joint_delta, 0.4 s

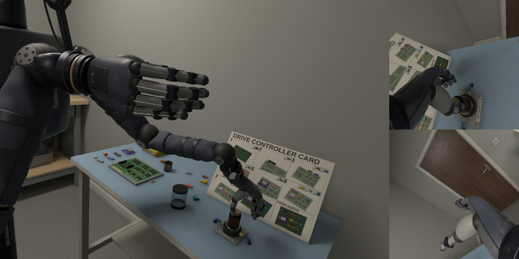R joints 40 22 -24 143 -6 -89 123, 522 -144 532, 80 60 3, 60 -80 -2, 96, tips 15 -12 123, 21 106 124, 4 106 125, -13 107 122, -28 104 102. L joints 43 15 -31 66 10 -68 36, 700 210 92, 0 0 -100, -97 -23 0, 56, tips 15 -8 124, 21 -79 126, 4 -79 125, -12 -80 122, -28 -82 110. Torso joints 838. Camera 615 -510 567, -16 94 -29, 97 21 14

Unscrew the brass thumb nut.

R502498498502498496499500 L520509512454518531471490t500489500i500500500m500500500r500500500l500500500
